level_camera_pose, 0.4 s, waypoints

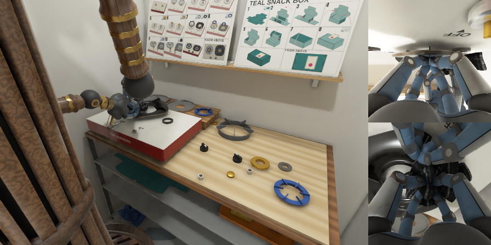R -296 412 1015, -6 99 -9, -75 1 66, 18, tips 0 -21 176, 19 0 176, -4 17 175, -21 -4 176. L -276 419 939, 42 52 74, -79 61 3, 1, tips 0 12 174, 9 -1 179, -1 -9 178, -9 2 179. Base. Camera 1362, -1 47 88, 100 1 0
R426603504494599491425501566018t500500500i500500500m500500500r500500500 L431605485542552574421561503001t500500500i500500500m500500500r500500500 B500500500

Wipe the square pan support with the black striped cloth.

R424604503494599491425502566004t500532476i456500461m504455460r547504460 L431606485542553574420560502000t500473478i449500448m502549450r551498448
